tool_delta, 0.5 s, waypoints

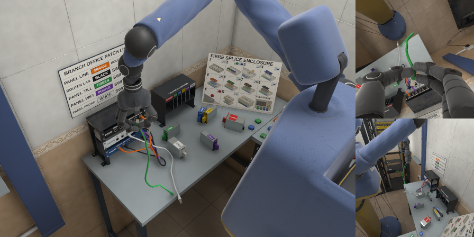R -142 781 810, 0 100 -1, -99 -1 -16, 0, tips 0 -13 159, 15 5 161, -15 12 161. Base. Camera 1205, 0 67 74, 100 -1 0

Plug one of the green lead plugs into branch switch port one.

R512487446501500499500t500515490i500487492m500487493 B500500500
